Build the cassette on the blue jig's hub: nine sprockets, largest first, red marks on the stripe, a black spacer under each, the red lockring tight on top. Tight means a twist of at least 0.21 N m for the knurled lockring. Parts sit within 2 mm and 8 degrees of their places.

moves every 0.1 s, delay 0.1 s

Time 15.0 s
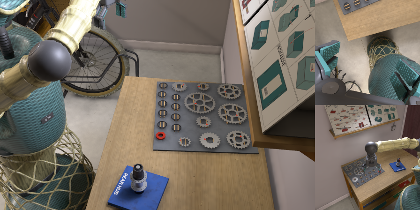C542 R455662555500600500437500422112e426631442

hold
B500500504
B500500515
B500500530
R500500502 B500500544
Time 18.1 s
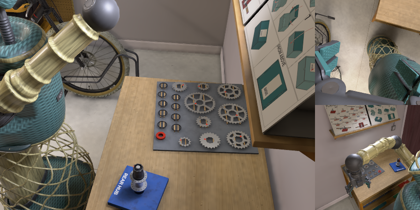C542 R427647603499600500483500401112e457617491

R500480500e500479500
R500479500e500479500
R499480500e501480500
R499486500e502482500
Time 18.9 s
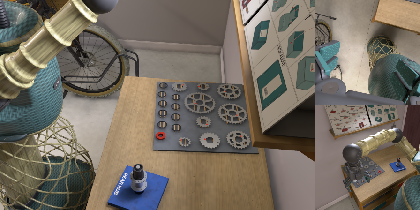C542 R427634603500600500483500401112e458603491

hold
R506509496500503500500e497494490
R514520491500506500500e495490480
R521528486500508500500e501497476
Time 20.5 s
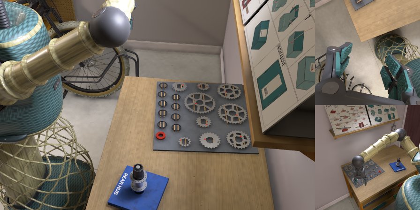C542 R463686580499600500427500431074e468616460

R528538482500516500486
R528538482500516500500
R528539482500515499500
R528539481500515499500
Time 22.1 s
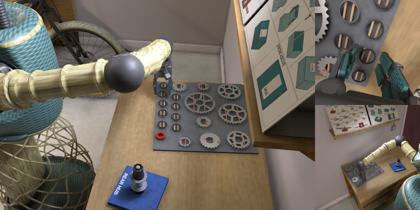C542 R508745550500600500400500505049e477642443

hold
hold
R499508503
R498515506
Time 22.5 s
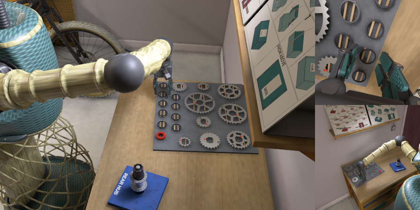C542 R508745550500600500400500504049e477641443

R498514505
R499509502
hold
hold
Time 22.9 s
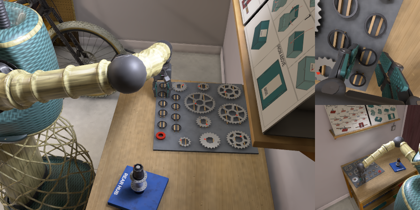C542 R508751551500600500400500504049e479644445

R500499500500500500483
hold
hold
R500502500500500500497
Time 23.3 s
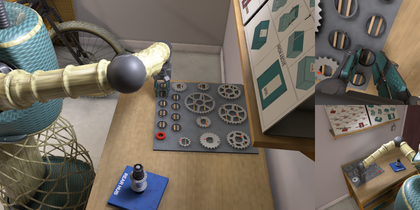C542 R508750551500600500400500505032e479644445

hold
hold
hold
hold
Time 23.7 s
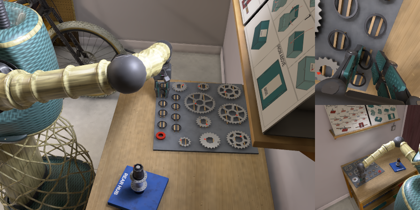C542 R508750551500600500400500505032e479644445

hold
hold
hold
hold
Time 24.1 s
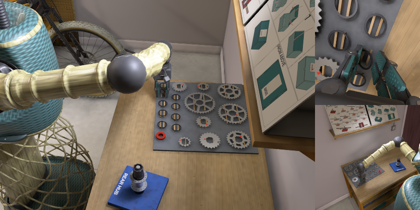C542 R508750551500600500400500505032e479644445

hold
R500499500500500501512
R500498500500500501518
R501496500
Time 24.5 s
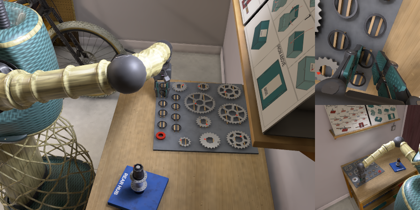C542 R508750551500600500400500505042e479644445

R501494500
R501495500
hold
hold
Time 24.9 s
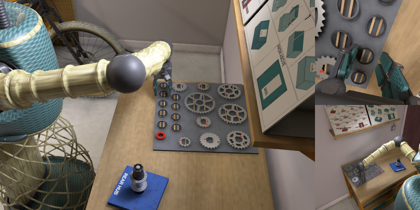C542 R508748551500600500400500505050e478643445

hold
R502503501
R504505501
R504506501
R502506501
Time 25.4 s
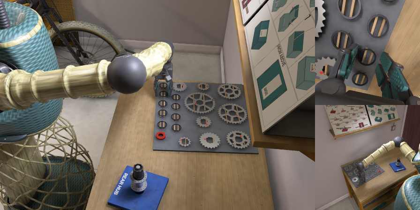C542 R509750551499600500400499505050e479644445

hold
hold
R500500500500500500482
hold
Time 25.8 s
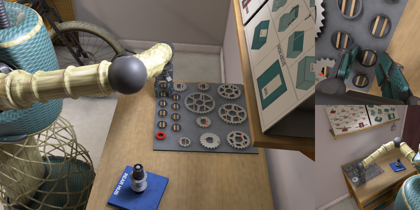C542 R510751552499600500400499505050e479645446

hold
hold
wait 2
R499487496500500500490
R497475489
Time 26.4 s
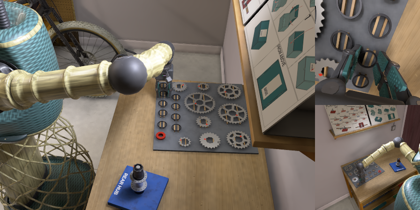C542 R510751551499600500400499505039e479645446

R494470474
R492473459
R492477450
R491482447
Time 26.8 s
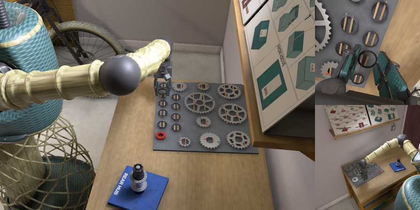C542 R508740541500600500400500505039e474638434

R490485448
R490485447
R490485446
R490485446
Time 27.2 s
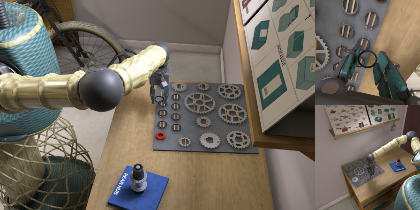C542 R503733518500600501400500505039e463633413

R490485447
R491485447
R491485446
R490485446
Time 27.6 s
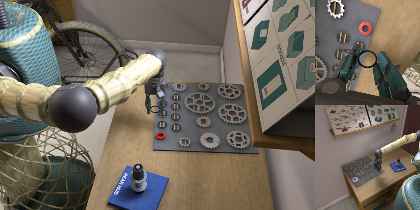C542 R499726495500600501400500505039e448631392

R490485446499501500500
R490485447
R490485447
R490486446e458512465
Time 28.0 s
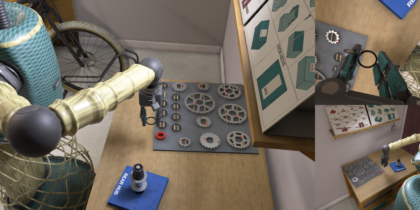C542 R495719472500600501400500505039e430632375

R490487446
R490489446
R490490446
R490493445498500500500
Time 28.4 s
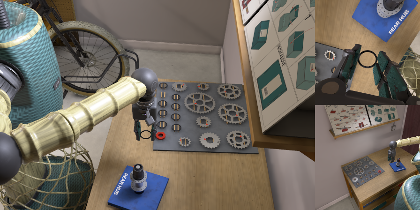C542 R490714449500600501400500505039e411638360

R490498444
R491503447
R493507457
R495508470
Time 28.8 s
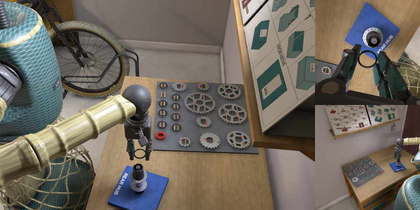C542 R486713425501600500400501505039e392646350

R497507485e491510495
R499505496e499507498
R500503501
hold
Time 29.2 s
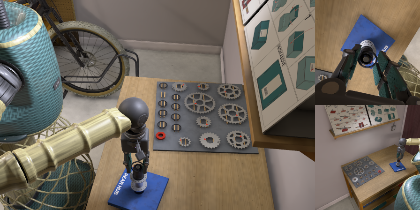C542 R484715417500600499400500505039e387651347

hold
R500500500
hold
R501501502
R501504505501500501500
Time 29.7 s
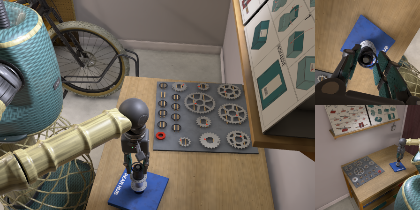C542 R484716417500600499400501505039e387651347

R501505505
R501505503
R500503500
R500502499
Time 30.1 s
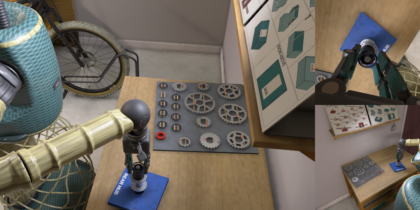C542 R485718419499600500400499505039e389651348

hold
R500500502
R500500502
hold
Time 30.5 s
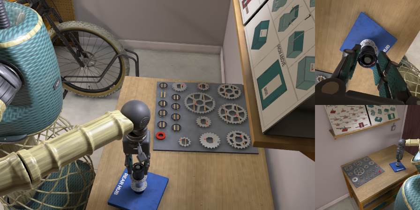C542 R485718418500600500400500505039e389651347

R499500500
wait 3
R500500501
hold
R500500501
hold
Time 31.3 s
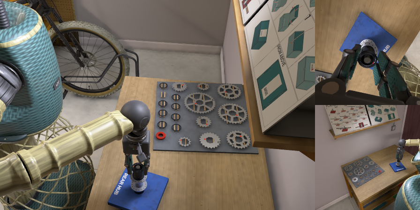C542 R485719418500600500400500505039e389651347

hold
R500506501
R500513501
R500517501
R500515501
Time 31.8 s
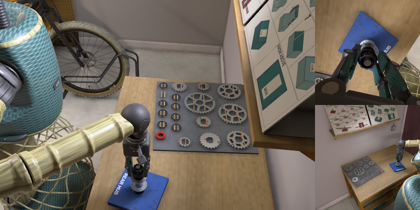C542 R485723419499600500400499505039e389652347

R500511501
R500506501
hold
hold
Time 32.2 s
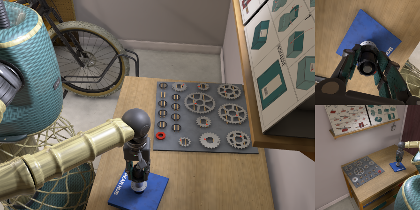C542 R485727419500600500400500505039e390653347

hold
R500500501500500500510
R500500501500500500509
hold
hold
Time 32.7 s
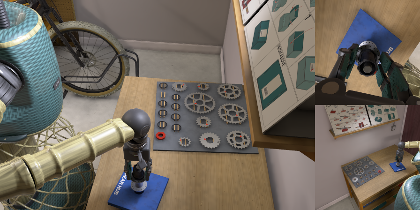C542 R485727419500600500400500505048e390653347

hold
hold
R499486501
R500473502
R502467505500498500500
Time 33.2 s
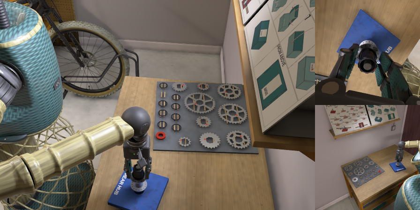C542 R485723419500600500400500505048e389652347

R505469511501496501500
R513479525502492501500
R521490538503488500500
R525499547504483500500e542487520
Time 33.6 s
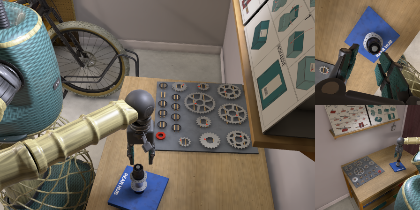C542 R489712426499600503400499496048e393646350

R526505549505480501510e545493521
R526509549505478501500e547497523
R526511548506478501500
R526512549506477502500
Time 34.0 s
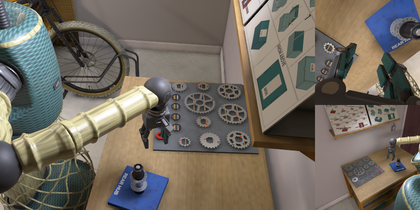C542 R500715447496600509406499466058e413642359

R526513549506477502500
R525514548505477503500
R525515547505477503500
R525516547505477503500
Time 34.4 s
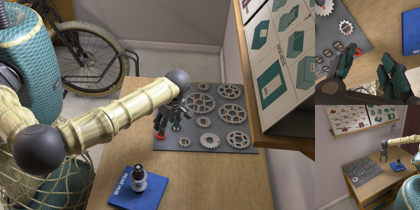C542 R511720467487598514423499436058e434643373

R524516547504477504500
R525516547504477504500
R525516547504478504500
R524516547503478505500
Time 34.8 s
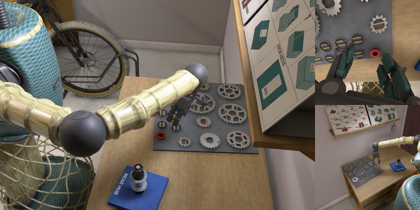C542 R522727487476596514450499414058e454649390

R524516547502477505500
R525516547501477505500
R524516546501477505500
R524517545501478505500
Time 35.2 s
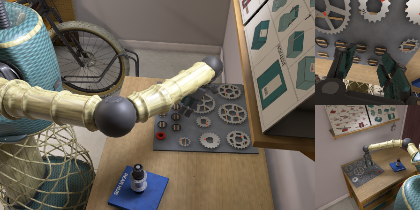C542 R533734508464593506482499402058e472657414

R524518545500478505500
R524519544499479504500
R522519543499481504500
R517517533499486503500
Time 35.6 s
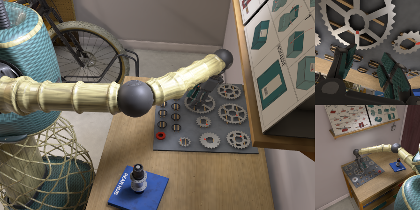C542 R544742527456590494514500401058e484667444

R512514523499490501500
R507507510499494500500
hold
hold
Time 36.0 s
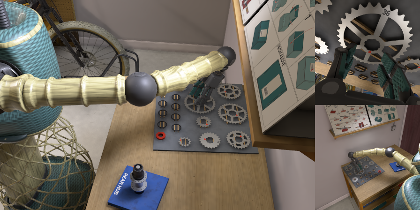C542 R548746536454588487527500404058e487674464

R500500499
hold
hold
hold
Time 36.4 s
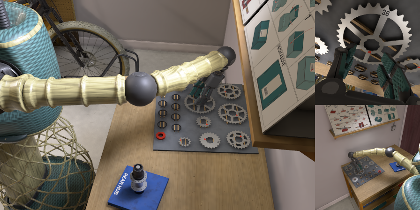C542 R549746536455588487528500404058e487674464

R501500499
hold
hold
hold
R500502500
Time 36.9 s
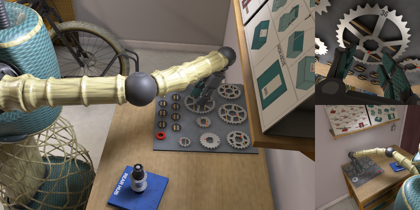C542 R549746535455588487527500404058e487674464

R501505501
R501507501500501501500
R500506500
R500504500500500500500
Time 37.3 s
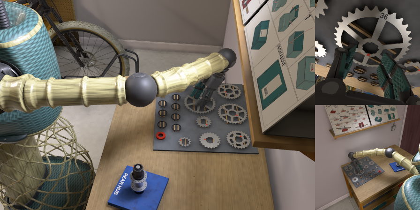C542 R549749535454588487527500404058e487675465

R500502500
hold
R500500500500500500487
hold
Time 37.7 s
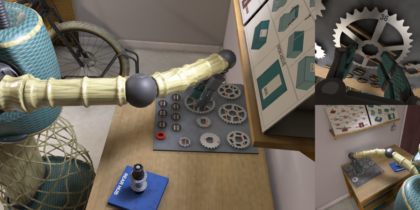C542 R549750535454588487527500404058e487676465

hold
hold
hold
R500499501500500500492
hold
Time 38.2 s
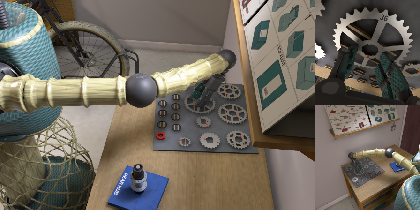C542 R549750535454588487527500404050e487676465

hold
hold
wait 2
R499499500
hold
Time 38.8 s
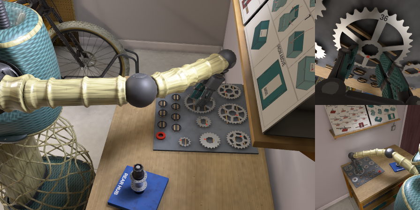C542 R549750536454588487527500404050e487676465

hold
hold
R498488496
R494476491500501500500
R487469478500503500500
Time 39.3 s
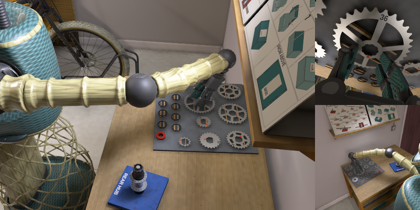C542 R549749535454588487527500404050e487675464

R480471465500505500500
R477476456501506500500
R474481454501507501500
R473483454500508502500e482483442
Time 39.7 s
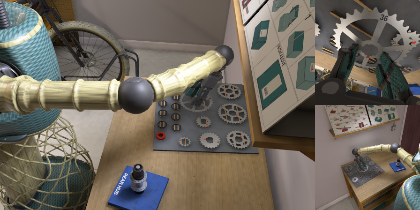C542 R541736522455589490521500402050e483666444

R474484454500508501500
R474484455500508501500
R474484454500508501500
R475483453500508501500
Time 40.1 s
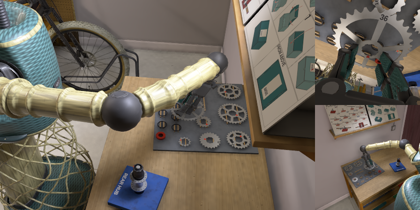C542 R529729502453588496509500400050e474659419

R474484454500508501500
R474484454500507501500
R474484454500507501500
R474484453500508501500
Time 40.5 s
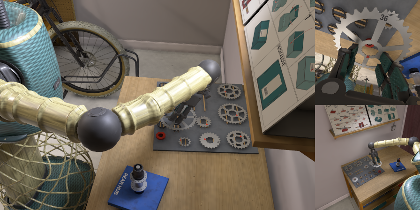C542 R518722482453588502498501400050e461654397

R473484453499508501500
R473486454499508501500
R474487454500508501500
R474488453500507501500
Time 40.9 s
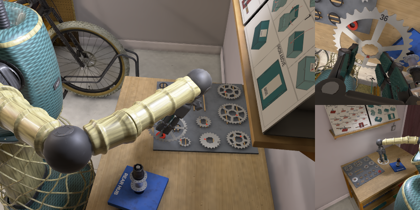C542 R506715462454588507485500401050e444652378

R473490452500507501500
R473493452500508501500
R473496452500508501500
R473501452499507500500
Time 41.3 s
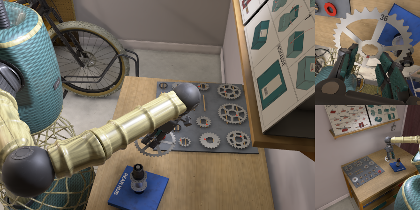C542 R495711442454588513474501403050e425653363

R474504454499506500500
R479506463500505501500
R486507475500503501500
R493507487
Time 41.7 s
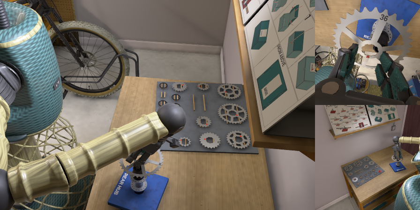C542 R484712423456588518465501406050e406657352

R498506497
hold
hold
hold
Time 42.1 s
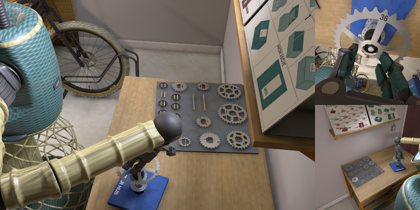C542 R482715420455588518464501407050e403659350

R500502500
R500505499
hold
R500501499
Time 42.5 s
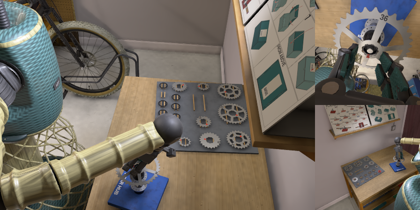C542 R482716419455588518464501407050e403659350

R500500501
R500500502
hold
R499500500
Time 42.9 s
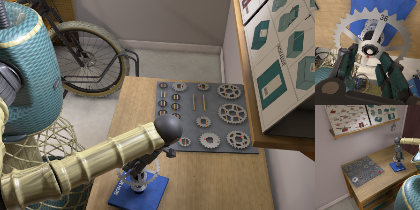C542 R482716419455588518464501407050e403659350

R499500500
hold
hold
R500507501
R500514501
